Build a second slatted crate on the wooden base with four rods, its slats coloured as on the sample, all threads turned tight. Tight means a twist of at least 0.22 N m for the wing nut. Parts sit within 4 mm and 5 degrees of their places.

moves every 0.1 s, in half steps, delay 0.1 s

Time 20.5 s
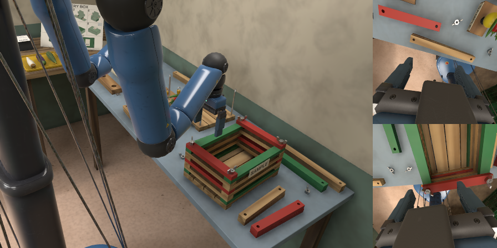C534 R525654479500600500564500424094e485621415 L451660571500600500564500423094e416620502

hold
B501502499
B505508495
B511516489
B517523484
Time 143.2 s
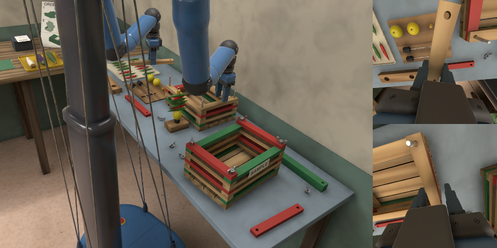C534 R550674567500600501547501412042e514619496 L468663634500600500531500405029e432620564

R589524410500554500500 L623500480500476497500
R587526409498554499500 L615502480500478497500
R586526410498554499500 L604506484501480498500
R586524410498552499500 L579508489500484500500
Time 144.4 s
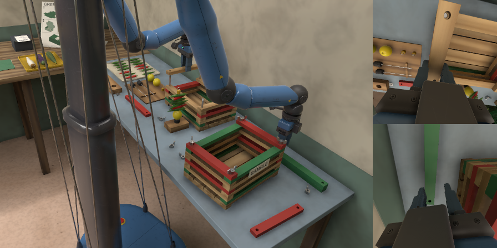C534 R608691507499600500431500428042e534617482 L507666628500600500556500417029e450613572

R538524462500524500500
R521518481498512499500
R507510495
R500504500
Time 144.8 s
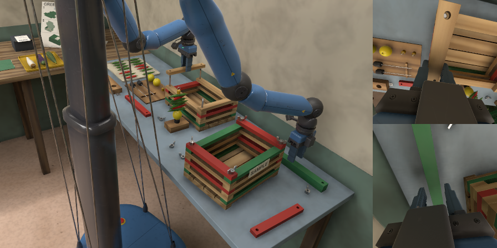C534 R617697497499600500418499443042e544612481 L508666627500600500556500417029e450613572

hold
hold
hold
hold
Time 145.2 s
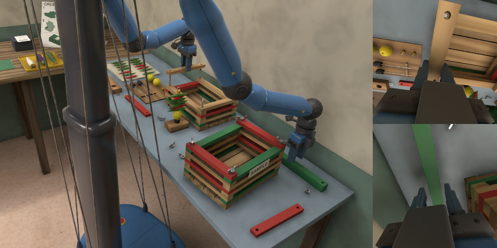C534 R618698497500600500418500443042e544612481 L507666628500600500556500417029e450613572

hold
R499498502
L498498499
hold
hold
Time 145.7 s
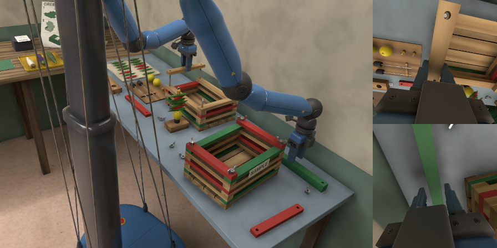C534 R617698498500600500418500443042e544612481 L507666628500600500556500417029e450613572

R500500500
hold
L499502502
L500506503502498501500
L502510501
L500516500500500500500
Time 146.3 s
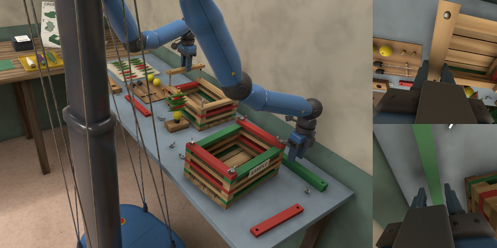C534 R617698498500600500418500443042e544612481 L507667628500600500557500418029e450613572

L500522500
L500522500
L498514499
L498506499
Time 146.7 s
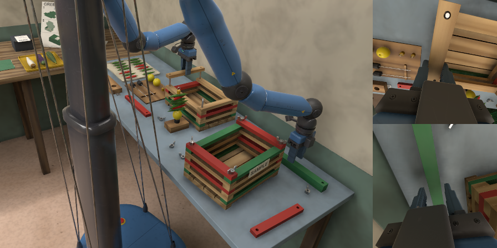C534 R617698498500600500418500443042e544612481 L507671628500600500557500418029e450613572

hold
hold
R500506500 L500508500
R500512500 L500520500
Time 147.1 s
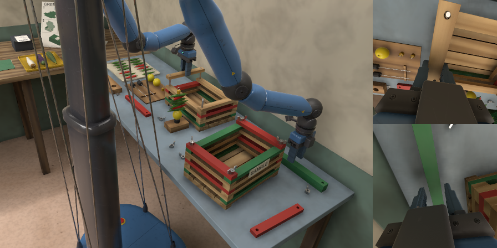C534 R617698498500600500418500443042e544612481 L507672628500600500557500418029e450613572

R500522500 L500534500
R500528500 L500542500
R498524499 L500536500
R500514497501500498460 L500524500500500500513
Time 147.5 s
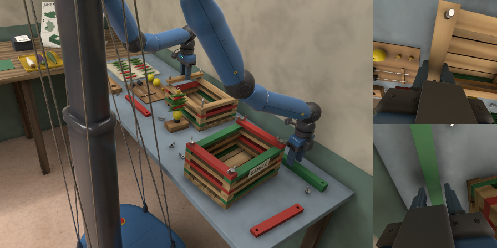C534 R617702498499600500418500443042e547611482 L507679628500600500557500418029e451613572

R498508499501500498460 L500512500
R500504500500500500460
hold
R500500500500500500470 L500500500
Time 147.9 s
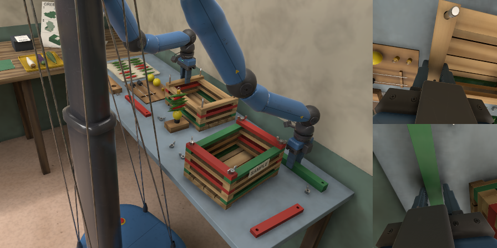C534 R618705498500600500418500443030e548610482 L507683628500600500557500418029e451612573

hold
L500500500
hold
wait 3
R500486500 L500494500
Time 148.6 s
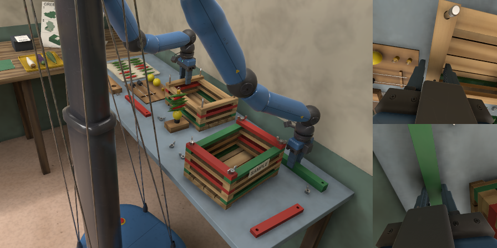C534 R618705498500600500418500443029e548610482 L507683628500600500557500418042e451612573

R500468500 L500488500
R497442500 L496480502
R495418503 L489472501500498500500
R484404512 L471464506500492500500
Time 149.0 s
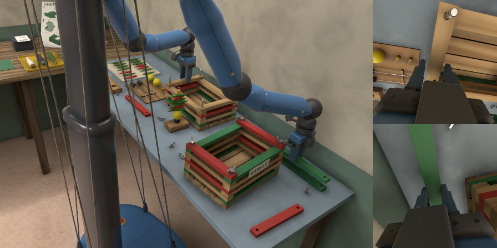C534 R617695498500600501418500443029e544613481 L507680628500600500557500418042e451613572

R469400523 L447462512500488500500
R450406539 L421462518500482500500
R436416553 L400464524500476500500
R425428562 L389466528500472500500
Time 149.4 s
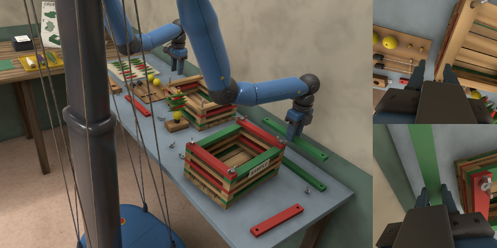C534 R609674504501600500418501443029e534617481 L493671631500600500566500425042e444616570

R418436567 L386466528500472500500
R414450569 L397470524500474500500
R412464572 L412474519499478502500
R409478577 L437482514499486502500
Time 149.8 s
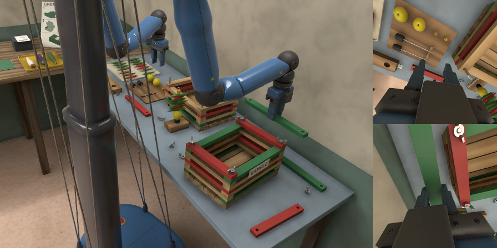C534 R591661519501600500418501443029e523620482 L469664637501600500580499440042e433619567

R407488580 L462488510502492501500
R404492581 L482496506502496501500
R404492581 L496500502499498502500
R402492579
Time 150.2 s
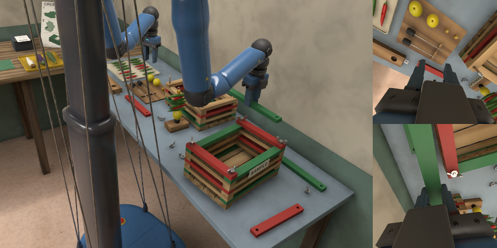C534 R570658536501600500418501443029e515622483 L462662638500600500583500445042e430619566

R402492579
R402492582
R402492582
R404492581
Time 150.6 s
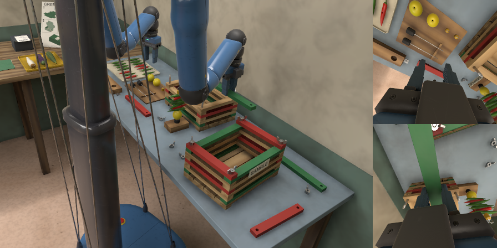C534 R548656553501600500418501443029e511622486 L462662638500600500583500445042e431619567

R404492581502502501500
R402494582
R402494582
R405498579
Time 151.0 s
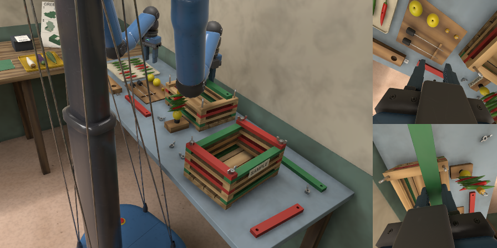C534 R527655571501600500417501444029e508620495 L462662638500600500583500445042e431619567

R412504572
R429518558
R448530542
R469540523
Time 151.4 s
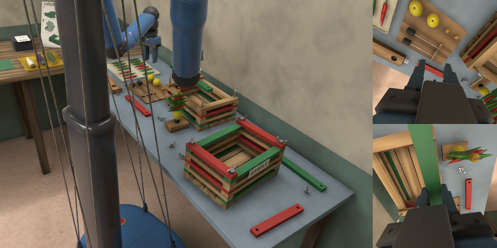C534 R510657585500600500418500443029e504617506 L462662639500600500583500445042e431619567

R488542511
R496532505
R499520502
R500510500
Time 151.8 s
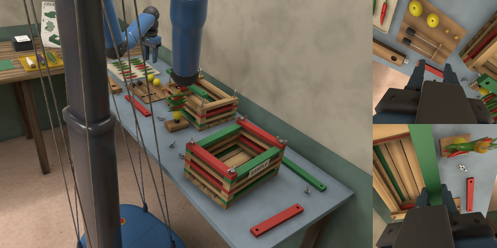C534 R507665587500600501418500443029e503616507 L462662638500600500583500445042e431619567

hold
hold
R501502498
R501506498
R501514498
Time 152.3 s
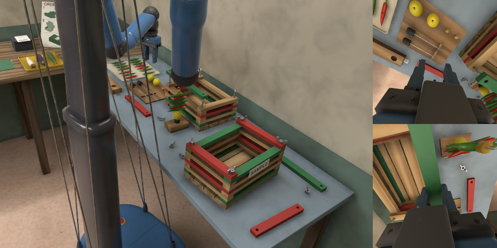C534 R507667587500600501418500443029e503616507 L462662638500600500583500445042e431619567

R500520500
R500520500
R500518500
R500510500
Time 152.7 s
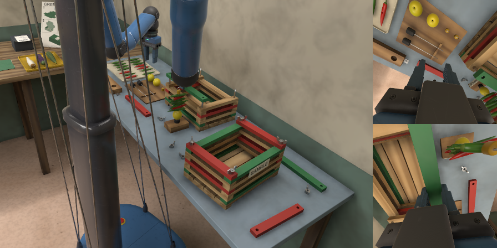C534 R507671587500600501417500443029e503616507 L462662638500600500583500445042e431619567

hold
hold
R500504500
R500512500
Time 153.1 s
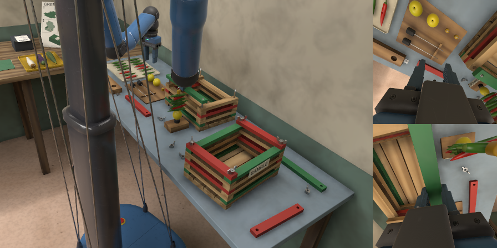C534 R507672587500600501418500443029e503616507 L462662638500600500583500445042e431619567

R500522500
R500526500
R498522499
R498516499500500500513
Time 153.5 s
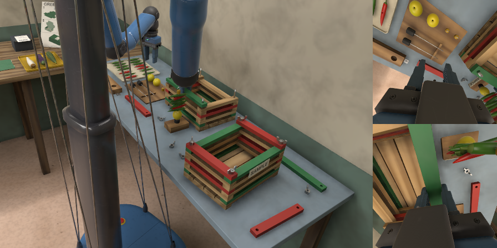C534 R507677587500600501418500443029e503616507 L462662638500600500583500445042e431619567

R500508500
R500502500
hold
R500500500
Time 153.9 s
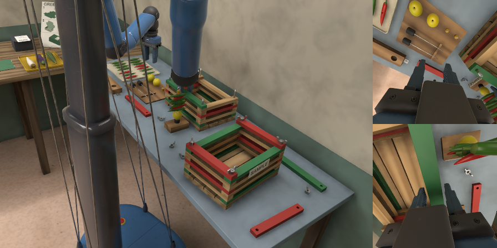C534 R507679587500600500418500443042e503616507 L462662638500600500583500445042e431619567

hold
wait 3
R500488500
R501474498
R504450498
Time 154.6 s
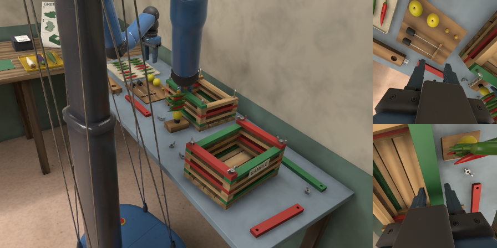C534 R507678587500600501418500443042e503616507 L462662638500600500583500445042e431619567

R513430498
R531426498
R553436493497500500500
R580464487496500499500
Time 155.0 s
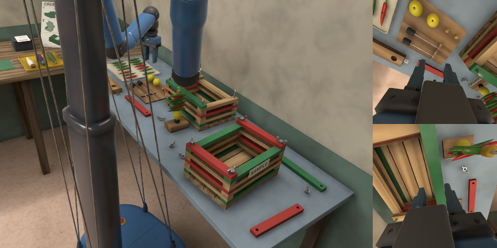C534 R511664587500600501418501443042e504616507 L462662638500600500583500445042e431619567

R601494481495500496500
R614516475495500496500
R621526467495500496500
R620530459495500496500
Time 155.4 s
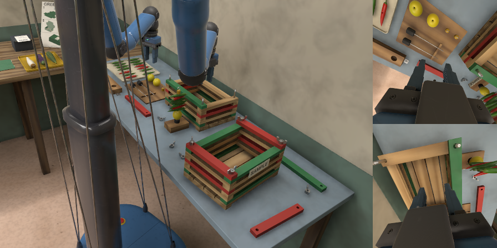C534 R532661583502600498418500443042e511615508 L462662638500600500583500445042e431619567

R617530450495500496500
R612530444495500496500
R611530440495500496500
R606530433495500496500
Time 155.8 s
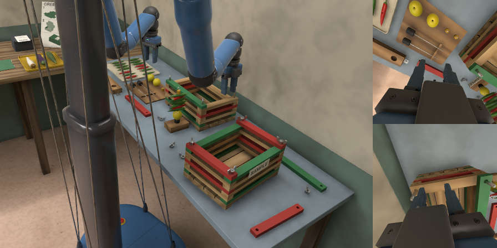C534 R558668572503600494418500443042e519615505 L462662638500600500583500445042e431619567

R602530425495500496500
R598530418497500495500
R593530414497500495500
R587530409495500496500
